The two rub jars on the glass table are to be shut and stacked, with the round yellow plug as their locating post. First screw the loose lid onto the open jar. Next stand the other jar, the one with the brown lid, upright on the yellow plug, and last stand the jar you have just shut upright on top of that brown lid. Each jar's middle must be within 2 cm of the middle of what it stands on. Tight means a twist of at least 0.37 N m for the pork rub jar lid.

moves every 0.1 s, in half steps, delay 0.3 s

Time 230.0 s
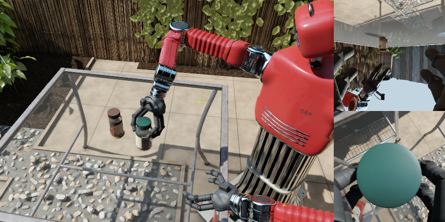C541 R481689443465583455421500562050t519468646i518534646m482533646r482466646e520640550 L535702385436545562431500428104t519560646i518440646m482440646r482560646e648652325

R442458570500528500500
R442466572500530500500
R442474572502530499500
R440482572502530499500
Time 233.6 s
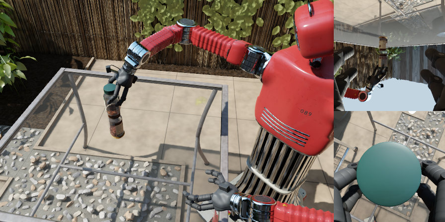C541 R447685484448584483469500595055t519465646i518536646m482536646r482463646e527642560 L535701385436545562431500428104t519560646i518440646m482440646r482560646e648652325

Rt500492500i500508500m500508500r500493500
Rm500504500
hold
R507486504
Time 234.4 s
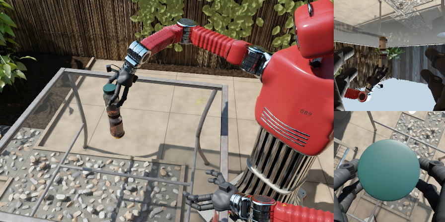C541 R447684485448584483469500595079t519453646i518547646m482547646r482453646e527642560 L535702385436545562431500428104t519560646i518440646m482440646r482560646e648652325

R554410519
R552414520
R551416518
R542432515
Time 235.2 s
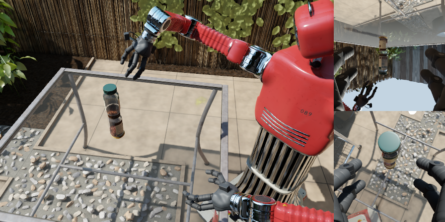C541 R468651492448583482469501595079t519453646i518547646m482547646r482453646e533640566 L535701385436545562431500428104t519560646i518440646m482440646r482560646e648652325

hold
hold
hold
hold
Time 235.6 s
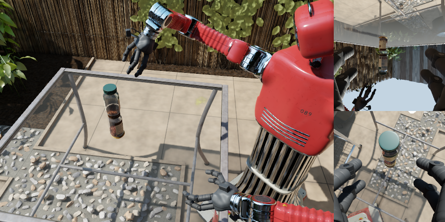C541 R469650492448584483469501595079t519453646i518547646m482547646r482453646e533640566 L535701385436545562431500428104t519560646i518440646m482440646r482560646e648652325

hold
hold
hold
hold
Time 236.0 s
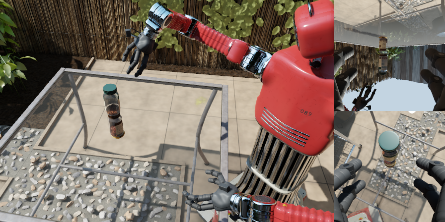C541 R468650492448584483469501595079t519453646i518547646m482547646r482453646e533640566 L535701385436545562431500428104t519560646i518440646m482440646r482560646e648652325

hold
hold
hold
hold
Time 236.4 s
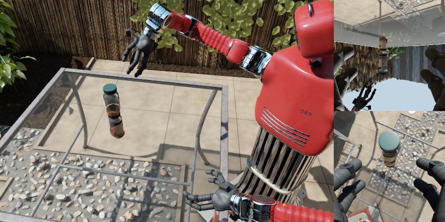C541 R468650492448584483469501595079t519453646i518547646m482547646r482453646e533640566 L535701385436545562431500428104t519560646i518440646m482440646r482560646e648652325

hold
hold
hold
hold
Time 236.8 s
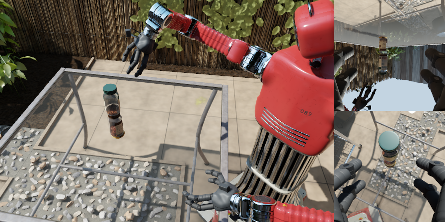C541 R468650492448584483469501595079t519453646i518547646m482547646r482453646e532640566 L535701385436545562431500428104t519560646i518440646m482440646r482560646e648652325

done
